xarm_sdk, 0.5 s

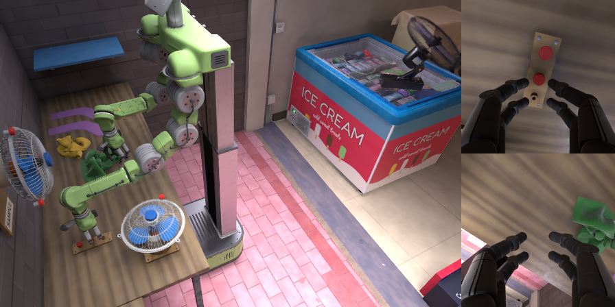R 379 -33 183, 0 0 -100, 65 -76 0, 35, tips 19 -25 146, 18 25 146, -18 25 146, -18 -25 146. L 569 252 53, 0 0 -100, 19 -98 0, 30, tips 18 23 147, 18 -23 147, -18 -23 146, -18 23 147. Base. Camera 354 1164 1196, -32 -67 -68, -90 43 0
right.set_servo_cartesian([378.7, -33.0, 183.5, 180.0, 0.2, 40.8])
right.set_gripper_position(234)
right.move_thumb(19.0, -25.4, 146.2)
right.move_index(18.4, 25.4, 146.5)
right.move_middle(-18.4, 25.0, 146.2)
right.move_ring(-18.4, -24.6, 146.2)
left.set_servo_cartesian([569.4, 251.7, 52.7, 179.9, 0.0, 11.0])
left.set_gripper_position(202)
left.move_thumb(18.4, 23.0, 146.6)
left.move_index(18.4, -22.9, 146.7)
left.move_middle(-18.4, -22.8, 146.2)
left.move_ring(-18.4, 22.9, 146.8)
base.move(0.0, 0.0, 0.0)

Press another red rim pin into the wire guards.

right.set_servo_cartesian([378.6, -33.2, 183.5, 179.9, 0.2, 40.8])
right.set_gripper_position(237)
right.move_index(18.4, 25.5, 146.3)
right.move_middle(-18.4, 24.8, 146.3)
right.move_ring(-18.4, -24.5, 146.2)
left.set_servo_cartesian([571.5, 250.4, 30.9, 179.9, 0.0, 11.0])
left.set_gripper_position(203)
left.move_thumb(18.4, 23.2, 147.0)
left.move_index(18.4, -23.2, 146.8)
left.move_middle(-18.4, -23.0, 146.7)
left.move_ring(-18.4, 23.1, 147.1)
base.move(0.1, -0.2, 0.0)
